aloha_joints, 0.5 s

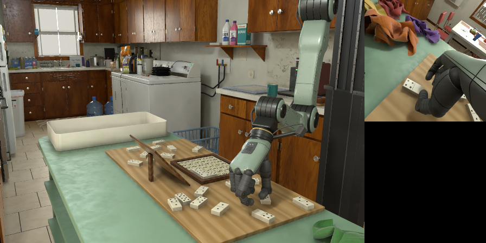R joints -43 6 105 -1 -73 16, 465 387 48, -8 13 -99, 87 49 -1, 16, tips 22 31 129, 23 81 131, 8 52 89, -14 49 80. Torso joints 722. Camera 816 1125 446, -20 -95 -22, -98 21 0
[-0.745, 0.110, 1.825, -0.024, -1.282, 0.287, 0.14, 0.022, 0.031, 0.129, 0.023, 0.081, 0.131, 0.008, 0.052, 0.089, -0.014, 0.049, 0.080, 0.722]

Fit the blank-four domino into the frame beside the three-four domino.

[-0.787, 0.110, 1.750, -0.042, -1.214, 0.325, 0.14, 0.023, 0.030, 0.129, 0.023, 0.081, 0.131, 0.008, 0.052, 0.089, -0.014, 0.049, 0.080, 0.722]
